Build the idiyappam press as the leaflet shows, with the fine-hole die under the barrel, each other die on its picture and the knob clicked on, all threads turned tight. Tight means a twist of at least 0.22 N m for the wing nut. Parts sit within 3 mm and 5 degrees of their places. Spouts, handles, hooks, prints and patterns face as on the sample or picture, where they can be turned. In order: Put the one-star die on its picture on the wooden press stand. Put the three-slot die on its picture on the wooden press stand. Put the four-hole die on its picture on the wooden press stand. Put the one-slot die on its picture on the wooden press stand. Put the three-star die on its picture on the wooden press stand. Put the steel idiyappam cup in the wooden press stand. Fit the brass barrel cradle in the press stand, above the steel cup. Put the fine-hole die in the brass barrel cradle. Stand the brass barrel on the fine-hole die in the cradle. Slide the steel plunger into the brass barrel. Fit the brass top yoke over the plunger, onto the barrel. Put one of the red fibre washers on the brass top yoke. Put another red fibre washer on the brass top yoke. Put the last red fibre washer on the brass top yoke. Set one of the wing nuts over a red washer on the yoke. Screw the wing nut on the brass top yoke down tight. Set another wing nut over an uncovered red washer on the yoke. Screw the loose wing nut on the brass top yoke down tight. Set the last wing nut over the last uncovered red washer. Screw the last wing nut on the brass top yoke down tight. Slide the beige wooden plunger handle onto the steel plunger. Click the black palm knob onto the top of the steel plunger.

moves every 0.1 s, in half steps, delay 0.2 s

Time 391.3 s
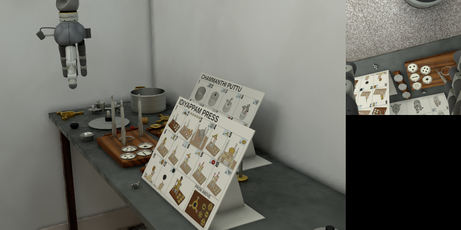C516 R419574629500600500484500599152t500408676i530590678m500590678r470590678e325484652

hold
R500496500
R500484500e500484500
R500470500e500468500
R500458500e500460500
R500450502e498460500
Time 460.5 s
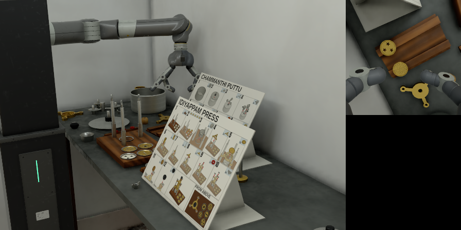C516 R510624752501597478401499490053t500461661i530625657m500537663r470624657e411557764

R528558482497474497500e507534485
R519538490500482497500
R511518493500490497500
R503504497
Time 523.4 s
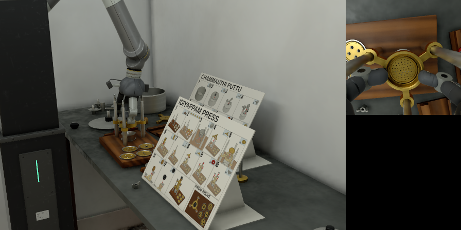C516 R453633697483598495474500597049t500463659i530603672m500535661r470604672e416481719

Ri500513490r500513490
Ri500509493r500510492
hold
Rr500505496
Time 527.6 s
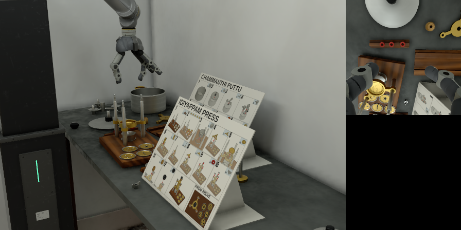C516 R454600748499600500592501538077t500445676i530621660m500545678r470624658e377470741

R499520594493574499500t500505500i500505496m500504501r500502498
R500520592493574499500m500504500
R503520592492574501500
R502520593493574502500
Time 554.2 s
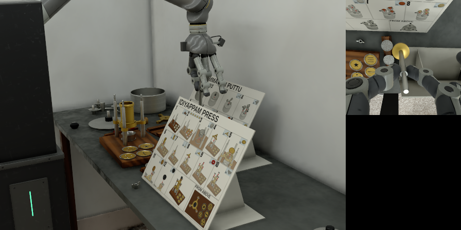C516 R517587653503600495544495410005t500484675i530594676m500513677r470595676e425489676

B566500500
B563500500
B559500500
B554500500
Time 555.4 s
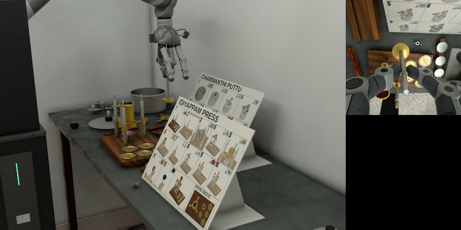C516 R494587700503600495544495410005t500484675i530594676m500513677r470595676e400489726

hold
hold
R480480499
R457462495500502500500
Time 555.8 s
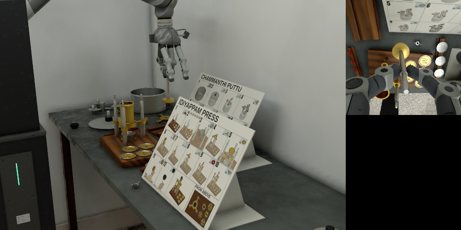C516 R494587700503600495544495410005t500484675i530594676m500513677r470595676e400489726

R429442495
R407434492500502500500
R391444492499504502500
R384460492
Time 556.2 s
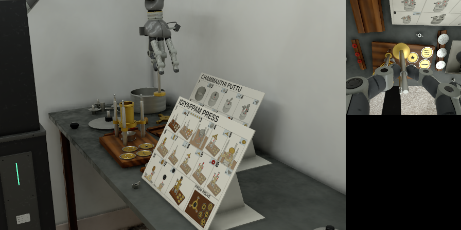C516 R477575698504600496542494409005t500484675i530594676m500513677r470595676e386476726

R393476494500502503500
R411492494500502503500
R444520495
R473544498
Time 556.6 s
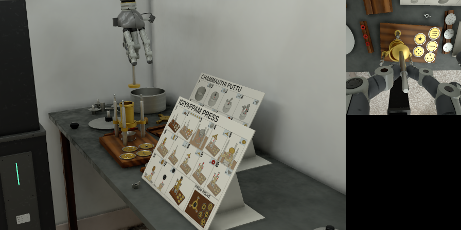C516 R455571697503600496541495409005t500484675i530594676m500513677r470595676e366463720

R492552501
R497546500499502502500
R497526497
hold
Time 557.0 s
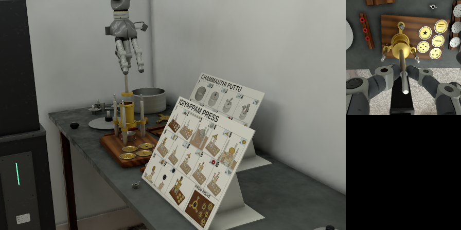C516 R453582697502600495540495408005t500484675i530594676m500513677r470595676e368465723

R500498500
hold
hold
hold
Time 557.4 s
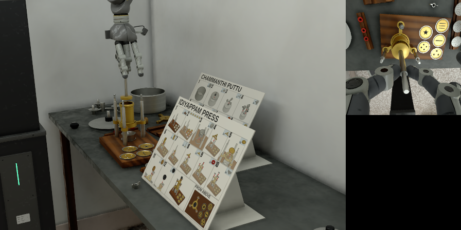C516 R453582697502600495540495408005t500484675i530594676m500513677r470595676e368466723

R497510500500500497500
R496524499501500496500
R496528499501500496500
R500528500
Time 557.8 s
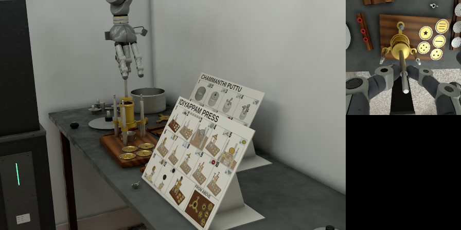C516 R453586697504600495540494408005t500484675i530594676m500513677r470595676e368466724

R500540500
R500552500
R500558500
R500558500
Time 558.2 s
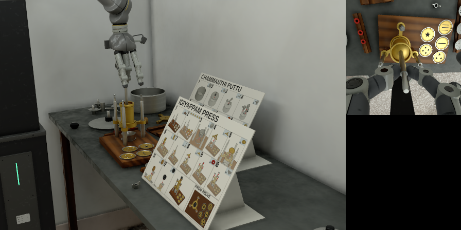C516 R453594697504600495540494408005t500484675i530594676m500513677r470595676e373469726

R497546500
R498530499
R500522500
R500518500
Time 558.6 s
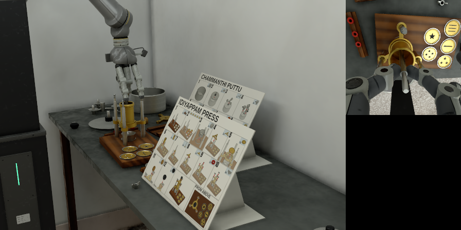C516 R453606697505600495540494408005t500484675i530594676m500513677r470595676e379473728

hold
hold
R498498499
hold
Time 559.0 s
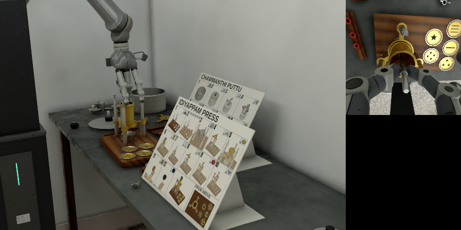C516 R453608697505600495540494408005t500484675i530594676m500513677r470595676e380474729

Rt500513494m500480491
Rt500505498m500493497
Rt500499500m500501500
Rt500498500m500502500
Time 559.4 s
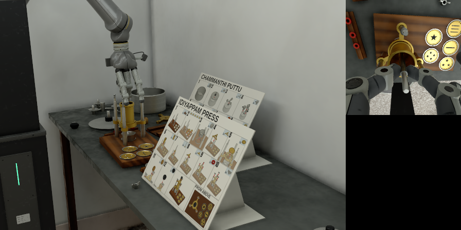C516 R453608697505600495540494408006t500484675i530594676m500514678r470595676e380474729

Rt500497500m500502500
Rt500496500m500503500
Rt500493500i500513493m500506500r500514492
Ri500522488r500517490
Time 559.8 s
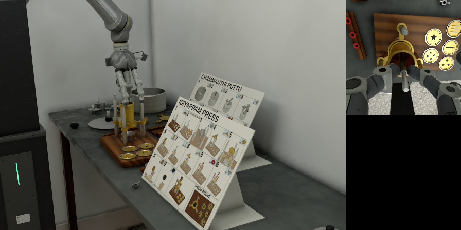C516 R453608697505600495540494408014t500480675i530594676m500517678r470596676e380474729

Rm500504500r500517490
Ri500513491r500516489
Ri500511492r500513490
Ri500509493r500509492
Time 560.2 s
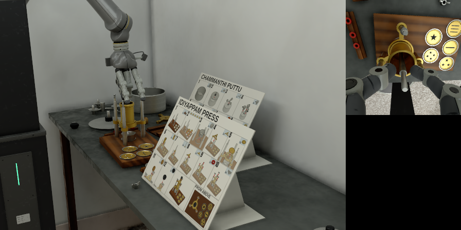C516 R453608697505600495540494408023t500475675i530615664m500522678r470615665e380474729

Rr500505495
hold
Ri500503497
R500498500t500495500m500505500
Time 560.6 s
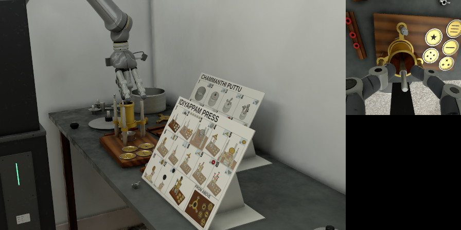C516 R453608697505600495540494408024t500475675i530621660m500522678r470624657e380474729

R500480500t500487500m500514500
R500456500t500486500m500515500
R499430502
R499412502t500494500m500505500
R502418504
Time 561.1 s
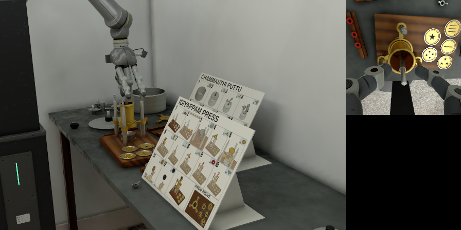C516 R453599697505600495540494408050t500463676i530622659m500536678r470624657e375470727

R505438512
R516470534500504503500
R526498559500510503500
R537520586500514503500
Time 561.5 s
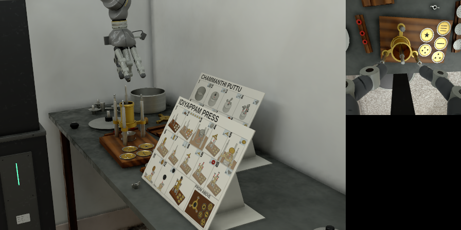C516 R454585699505600496539494408054t500460676i530622659m500537678r470624657e368466725

R544534603502516501500
R546544607502516501500
R545550605503516500500
R543558604503516500500
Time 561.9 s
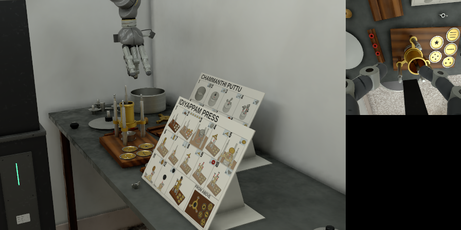C516 R462590718503600495529495404054t500460676i530622659m500537678r470624657e374478738

R541564600504516501500
R541572594503514500500
R541576592504514498500
R539578593504514498500
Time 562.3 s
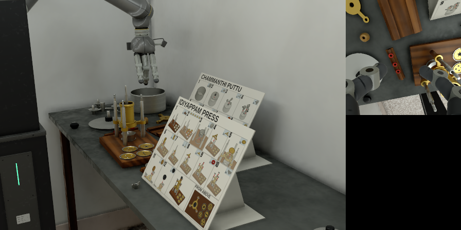C516 R471603741500600496517496402054t500460676i530622659m500537678r470624657e382495750

R539576590504514498500
R541578592504514498500
R540576589504514498500
R539574585504514498500
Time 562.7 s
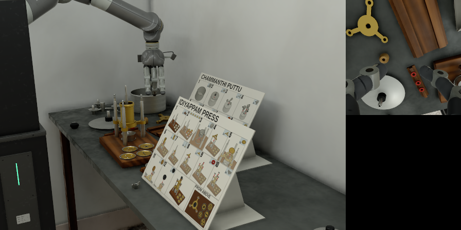C516 R481622764500600498505498400054t500460676i530622659m500537678r470624657e390515756

R535568579504512498500
R528552560504510498500
R519534540504506498500
R510514519
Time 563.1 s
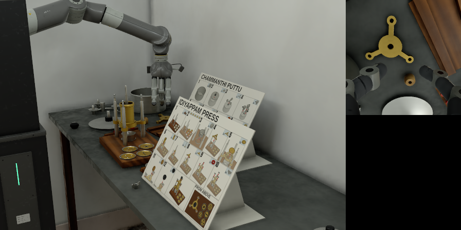C516 R488637780499600498496498400054t500460676i530622659m500537678r470624657e399534756

R505502507
hold
hold
hold
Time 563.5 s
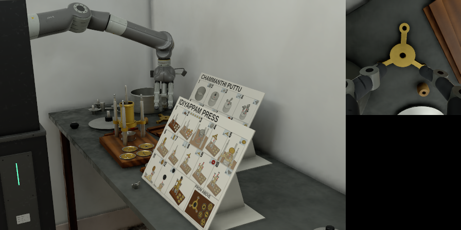C516 R489639783500600500495500400054t500460676i530622659m500537678r470624657e400537755

hold
R500522497500502500500
R500544497
R501554498
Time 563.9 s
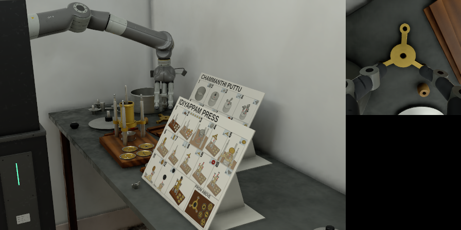C516 R489641783500600500494500400054t500460676i530622659m500537678r470624657e400538755

R500546500
R498536499501502498500
R500524500
R500512500
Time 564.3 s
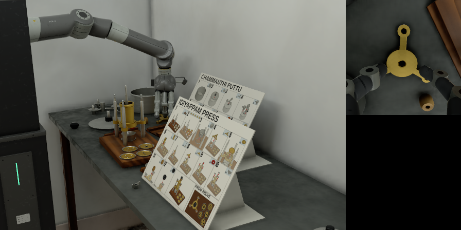C516 R489651783500600500494500400054t500460676i530622659m500537678r470624657e402545754

hold
hold
hold
Rt500504500i500502498m500495500
hold
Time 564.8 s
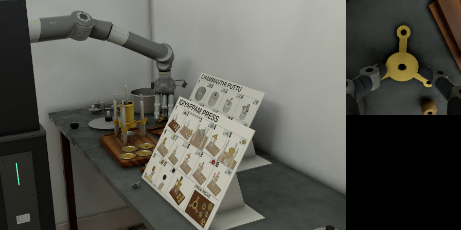C516 R489653783500600500493500400054t500460676i530622659m500537678r470624657e402546754

Rt500504500m500495500
Rt500504500i500503497m500495500
Rt500504500m500495500
Rt500504500m500495500
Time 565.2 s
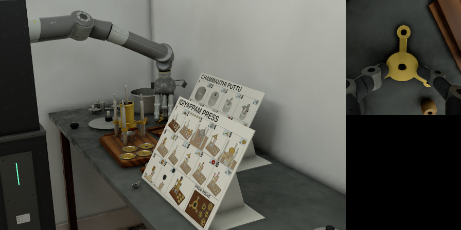C516 R489653783500600500493500400043t500465676i530621660m500531678r470624657e402546754

Rt500504500m500495500
Rt500504500m500495500
Rt500504500m500501500
Rt500504501m500501500
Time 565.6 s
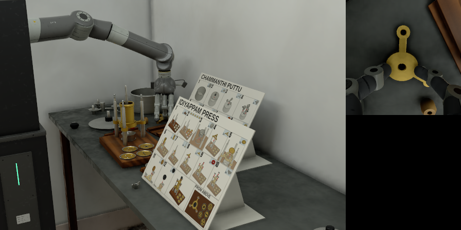C516 R489652782500600500493500400036t500469675i530621661m500528678r470624657e402546754

Rt500504501
Rt500505500
Rt500503499m500494499r500500501
Rt500510496i500501499m500482495r500497503
Rt500517493i500497503m500472490r500493506
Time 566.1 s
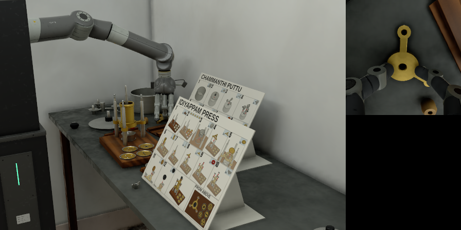C516 R489652783500600500493500400034t500472676i530621661m500530678r470625657e402546754

Rt500520492i500493505m500469488r500493506
Ri500492506r500492506
Ri500492506r500492506
Ri500492505r500492506
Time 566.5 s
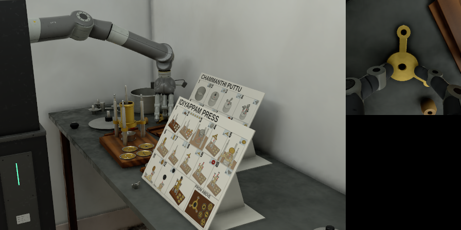C516 R489652783500600500493500400034t500471676i530613666m500529678r470616664e402546754

Rr500492505
Ri500497502r500492505
R500492500i500494503r500492505
R500478500r500492505
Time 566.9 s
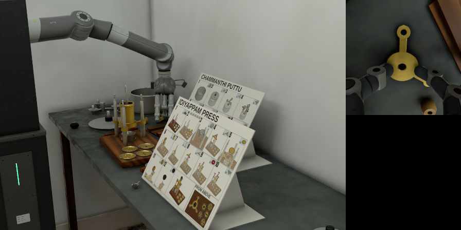C516 R489652783500600500493500400034t500471676i530607671m500529678r470606670e402546754

R497454495500498500500i500496502r500492504
R491432479500496500500i500496502r500495502
R482416456500492500500i500496502r500497501
R471408432500490500500r500496501
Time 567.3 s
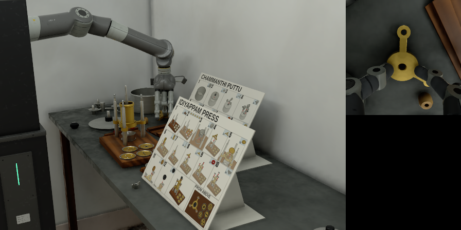C516 R488642779500600500495500400034t500471676i530600674m500529678r470598675e400538756

R464406415500488500500e456394502
R461408407499486502500i500498501r500498501e460398492
R461408407499486502500e464400480
R462408408497486500500e468402470
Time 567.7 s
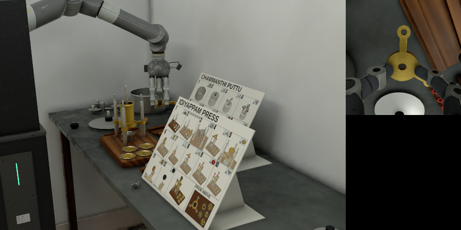C516 R480622761501600501505501400034t500471676i530597676m500529678r470595676e391515756

R461410407497484500500e468408463
R462410405499484502500e468412457
R462412405499486502500e470416451
R462412403497486503500
